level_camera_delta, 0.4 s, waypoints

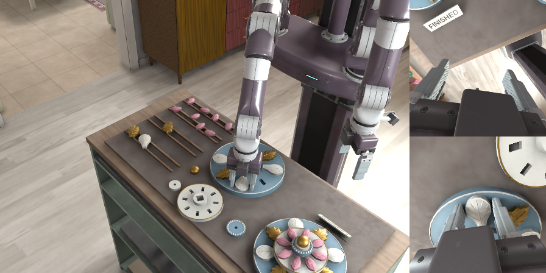R 114 921 837, 0 100 2, -97 -1 25, 49. L 404 794 801, 0 100 0, -12 0 99, 94. Base. Camera 1834, 0 66 75, 100 0 0

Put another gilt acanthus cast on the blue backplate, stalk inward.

R488475509 L500500501500500500500 B500500500
